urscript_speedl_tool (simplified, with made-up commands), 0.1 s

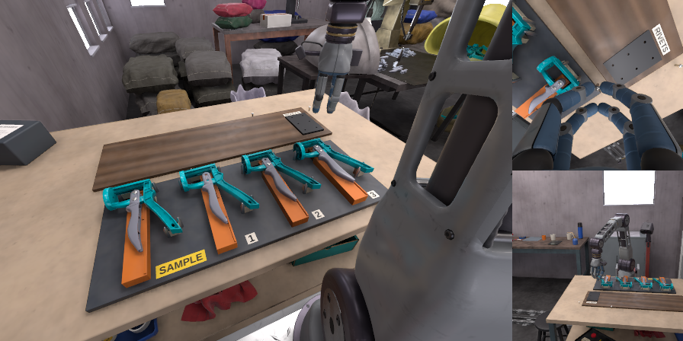R 178 242 517, 0 100 1, 24 -1 97, 7, tips 18 -12 147, 18 11 146, -18 7 147, -18 -7 147. Base. Head -22 42. Camera 359, 0 68 74, 100 0 0

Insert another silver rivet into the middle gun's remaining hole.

speedl(in_tool([0.121, -0.198, -0.001, 0.00, 0.00, 0.00]), a=5)
rq_move(247)
set_thumb([0.000, 0.000, 0.000])
set_index([0.000, 0.000, 0.000])
set_middle([0.000, 0.000, 0.000])
set_ring([0.000, 0.000, 0.000])
set_base([0.000, 0.000, 0.00])
set_head([0.00, 0.00])
